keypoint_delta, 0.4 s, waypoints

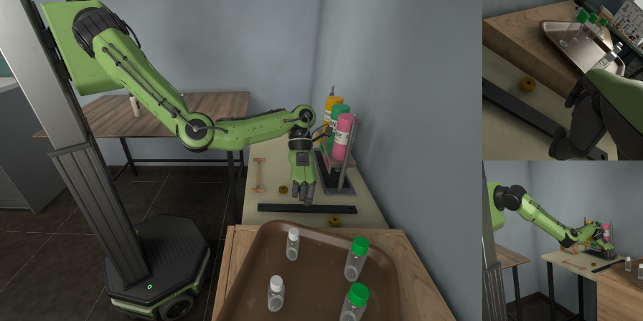R 151 468 508, -1 100 -3, -10 -3 -99, 21, tips 16 22 106, 17 72 108, 6 43 74, -10 41 66. Base. Camera 1292, -3 55 84, 100 6 0

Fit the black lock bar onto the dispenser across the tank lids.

R500538498501499509500501500t500499500i500500500m500500500r500500500 B500500500
